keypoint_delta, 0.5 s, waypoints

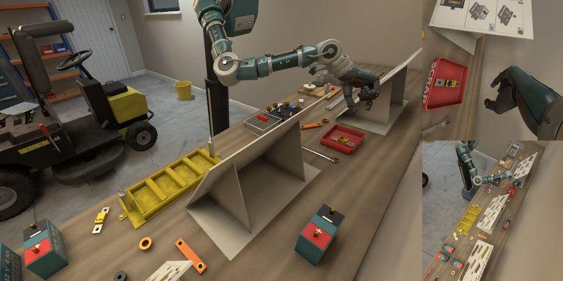R 478 327 588, 10 82 -56, 98 0 18, 19, tips 15 23 124, 15 71 125, 6 43 74, -10 40 66, -21 39 59. Base. Camera 488, -5 58 81, 100 8 0

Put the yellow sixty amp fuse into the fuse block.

R544410470427499529413499487t500500500i500500500m500500499r500500500l500500499 B500500500
